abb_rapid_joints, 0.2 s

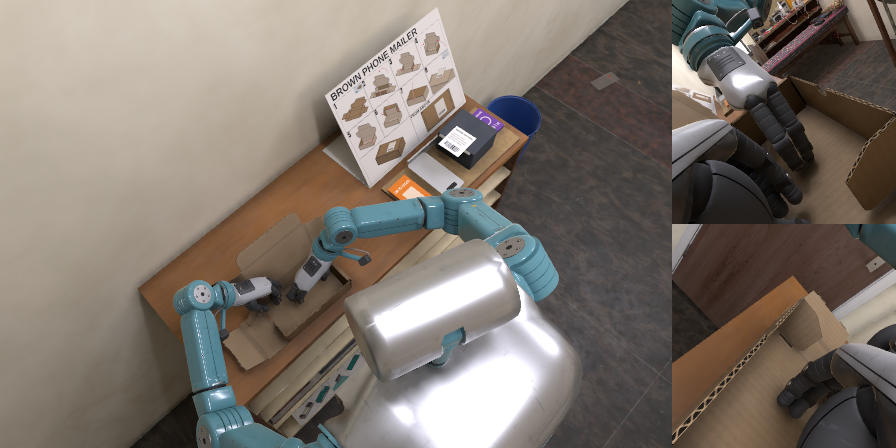R joints 48 29 -61 102 65 -63 -34, 419 -27 17, 10 1 -99, 2 100 2, 65, tips 15 6 124, 20 86 125, 4 86 125. L joints 46 19 -36 77 80 -88 -63, 457 75 32, -13 -13 -98, 13 98 -15, 14, tips 16 -33 125, 21 -61 126, 4 -61 126. Torso joints 333. Base. Camera -9 198 1223, 38 -29 -88, -69 -72 -6
T_ROB_R: MoveAbsJ [48.5,28.7,-61.2,102.2,65.5,-63.2,-33.7], vmax, fine, tool0;
T_ROB_R: g_MoveTo 65.3;
T_ROB_R: Set_thumb [14.7,5.9,124.0];
T_ROB_R: Set_index [20.3,86.4,125.4];
T_ROB_R: Set_middle [4.2,86.0,125.0];
T_ROB_L: MoveAbsJ [46.0,18.5,-36.5,76.7,80.5,-88.0,-62.9], vmax, fine, tool0;
T_ROB_L: g_MoveTo 13.7;
T_ROB_L: Set_thumb [15.9,-32.5,124.6];
T_ROB_L: Set_index [21.3,-61.2,125.5];
T_ROB_L: Set_middle [4.3,-61.2,125.6];
Set_torso [332.7];
Set_base [0.0,0.0,0.0];

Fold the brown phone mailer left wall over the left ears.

T_ROB_R: MoveAbsJ [47.1,28.9,-61.4,100.4,66.3,-61.5,-36.2], vmax, fine, tool0;
T_ROB_R: g_MoveTo 62.5;
T_ROB_R: Set_thumb [15.6,8.8,124.3];
T_ROB_R: Set_index [21.2,85.5,125.6];
T_ROB_R: Set_middle [4.0,85.4,125.7];
T_ROB_L: MoveAbsJ [47.5,17.6,-36.6,73.6,80.8,-88.5,-64.2], vmax, fine, tool0;
T_ROB_L: g_MoveTo 14.6;
T_ROB_L: Set_thumb [15.2,-31.8,124.5];
T_ROB_L: Set_index [21.3,-61.7,125.6];
T_ROB_L: Set_middle [4.3,-61.1,125.7];
Set_base [0.0,-0.1,0.0];
